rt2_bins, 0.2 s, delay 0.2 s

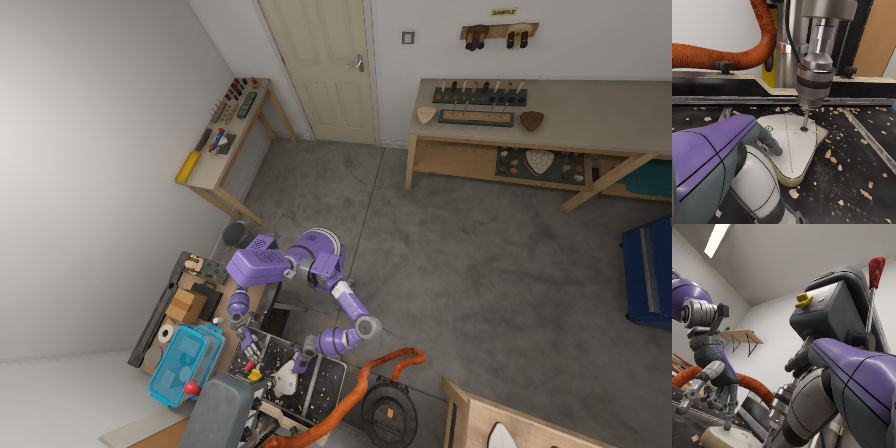R 509 -30 304, 37 78 -50, 23 44 86, 96, tips 15 -13 123, 21 106 124, 4 106 125, -12 104 122. L 506 117 225, 7 -58 -81, -98 -18 5, 56, tips 15 2 124, 15 -96 125, 6 -43 74, -10 -40 66. Base. Camera 180 548 1553, -30 -31 -90, -30 93 -21

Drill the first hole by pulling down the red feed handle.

0 131 128 126 126 127 128 0 128 128 128 128 128 128 128 128 128 128 128 128 128 128 128 128 128 128 110 128 128 128 128 128 128 128 128 128 128 128 128 128 128 128
